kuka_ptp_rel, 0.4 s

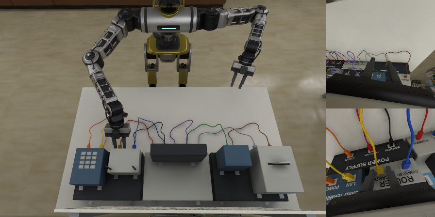R joints 84 34 -87 65 64 -57 38, 686 -240 938, 59 0 -80, 0 100 0, 33. L joints 108 110 -105 134 84 -60 5, 358 367 978, 56 -20 -80, 34 94 1, 33. Torso joints 392. Base. Camera 933 -18 1864, -44 -1 -90, 0 100 -1

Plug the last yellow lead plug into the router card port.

R: PTP_REL {A1 2.97, A2 7.92, A3 -0.66, A4 14.70, A5 -0.03, A6 -4.25, A7 4.49}
L: PTP_REL {A1 0.01, A2 0.02, A3 0.03, A4 0.06, A5 -0.02, A6 -0.04, A7 0.05}
